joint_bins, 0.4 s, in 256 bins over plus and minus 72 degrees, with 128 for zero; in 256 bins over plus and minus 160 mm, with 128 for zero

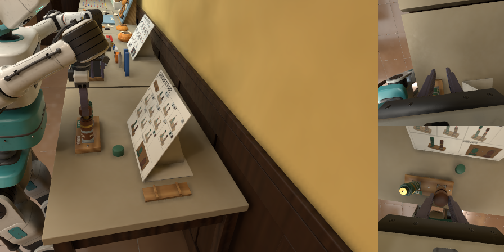R joints 123 13 -101 120 -63 73 100, 283 -3 161, 1 0 -100, -1 -100 0, 45. L joints 102 72 -81 126 -75 104 -32, 340 300 183, 0 0 -100, 100 2 0, 34. Torso joints 362. Base. Camera 320 -1003 693, 31 80 -51, 95 -30 11

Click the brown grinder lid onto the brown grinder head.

127 127 126 129 126 126 129 75 128 128 128 128 128 128 128 67 128 128 128 128
